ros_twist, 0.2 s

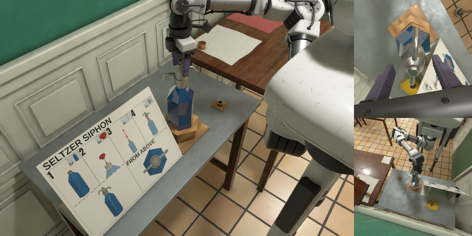R 641 6 1078, 0 -1 -100, -96 28 0, 63. Base. Camera 72 531 1632, 52 -46 -72, -67 -74 -1

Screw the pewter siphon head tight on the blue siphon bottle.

twist: {linear: {x: 0.001, y: 0.002, z: 0.068}, angular: {x: 0.01, y: -0.01, z: 1.55}}
gripper: {position: 0.063}
cmd_vel: {linear: {x: 0.000, y: 0.000}, angular: {z: 0.00}}
